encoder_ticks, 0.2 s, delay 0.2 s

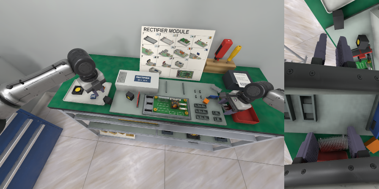R joints 81 77 -97 93 99 -71 -77, 467 -494 29, 1 21 -98, 100 0 1, 57. L joints 89 38 -86 95 89 -94 -82, 555 179 151, 0 0 -100, 64 -76 0, 21. Torso joints 280. Camera 230 -6 587, 55 -5 -84, -9 -100 0
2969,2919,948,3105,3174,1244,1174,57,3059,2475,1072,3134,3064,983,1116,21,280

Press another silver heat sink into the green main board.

3035,2936,987,3132,3187,1144,1201,47,3058,2475,1071,3134,3063,983,1115,21,281
